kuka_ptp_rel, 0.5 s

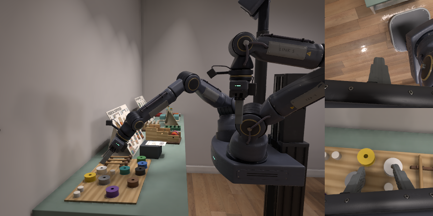R joints -44 78 -29 60 -13 21 37, 676 126 91, 62 11 -77, 18 -98 1, 56. L joints -22 -44 -21 122 -35 100 -19, 152 365 322, 0 0 -100, -34 -94 0, 0. Torso joints 541. Base. Camera 325 1040 444, 9 -99 -13, -100 -9 0

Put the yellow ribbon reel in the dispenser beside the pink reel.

R: PTP_REL {A1 -2.25, A2 8.25, A3 -5.92, A4 -10.60, A5 1.37, A6 2.87, A7 8.59}
L: PTP_REL {A1 0.00, A2 0.02, A3 0.05, A4 0.01, A5 0.03, A6 0.00, A7 0.05}
L: GRIP(0.4)
